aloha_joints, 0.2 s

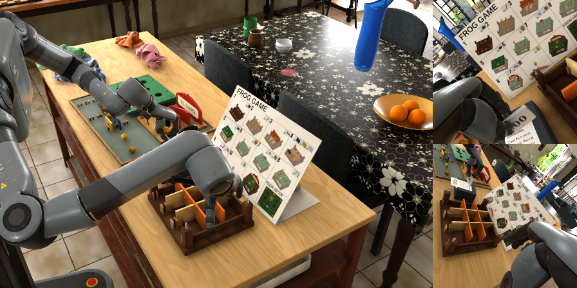R joints 14 61 6 94 91 -86 -47, 536 -427 283, -1 1 -100, 56 83 0, 96, tips 17 -13 122, 29 106 123, 6 107 125, -18 107 121. L joints 31 37 -61 115 11 -92 86, 508 69 161, -5 -1 -100, -96 -26 5, 1, tips 17 -40 123, 24 -58 124, 6 -57 124, -14 -43 56. Torso joints 768. Base. Camera 326 -1125 983, 23 78 -58, 96 -29 -1
[0.549, 0.643, -1.061, 2.011, 0.190, -1.603, 1.494, 0.01, 0.017, -0.040, 0.123, 0.024, -0.058, 0.124, 0.006, -0.057, 0.124, -0.014, -0.043, 0.056, 0.246, 1.072, 0.099, 1.642, 1.584, -1.501, -0.814, 1.00, 0.017, -0.013, 0.122, 0.029, 0.106, 0.123, 0.006, 0.107, 0.125, -0.018, 0.107, 0.121, 0.768, 0.000, 0.000, 0.000]

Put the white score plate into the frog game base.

[0.623, 0.505, -1.127, 1.918, 0.166, -1.648, 1.543, 0.00, 0.019, -0.058, 0.116, 0.023, -0.048, 0.121, 0.006, -0.049, 0.121, -0.013, -0.043, 0.056, 0.245, 1.072, 0.100, 1.641, 1.584, -1.501, -0.814, 1.00, 0.017, -0.013, 0.122, 0.029, 0.106, 0.124, 0.006, 0.107, 0.125, -0.018, 0.107, 0.121, 0.768, 0.000, 0.000, 0.000]
